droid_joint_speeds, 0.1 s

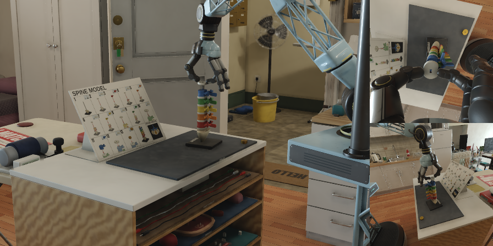R joints -40 36 -53 91 34 65 136, 769 58 278, 8 3 -100, -91 -40 -9, 27, tips 0 -28 158, 30 96 176, 0 22 160, -30 95 176. Torso joints 476. Base. Camera -864 1511 638, 75 -62 -24, -64 -77 0

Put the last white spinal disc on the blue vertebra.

[0.01, 0.02, 0.01, 0.00, 0.01, -0.02, -0.01, 0.92, 0.000, 0.000, 0.000, 0.000, 0.000, 0.000, 0.000, 0.000, 0.000, 0.000, 0.000, 0.000, 0.000, 0.000, 0.000, 0.00]
